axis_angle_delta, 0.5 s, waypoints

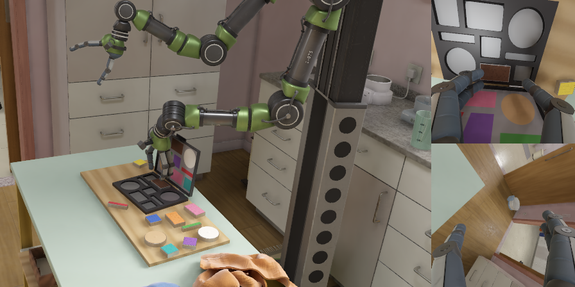R 756 -207 341, 77 -1 -64, 62 -23 75, 126, tips 0 -75 146, 12 74 147, -12 74 147. L 519 94 70, 0 0 -100, 48 -88 0, 65, tips 0 41 145, 12 -41 147, -12 -41 147. Camera 681 1605 871, -21 -89 -41, -98 19 9

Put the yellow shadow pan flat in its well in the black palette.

right position: 0.1 -0.1 -0.1; index: 0.0 0.0 0.0; middle: 0.0 0.0 0.0
left position: 6.2 -12.9 0.8; rotation: 0.03 0.08 1.00 4.8; gripper: 6.6; thumb: 0.0 0.0 0.0; index: 0.0 0.0 0.0; middle: 0.0 0.0 0.0
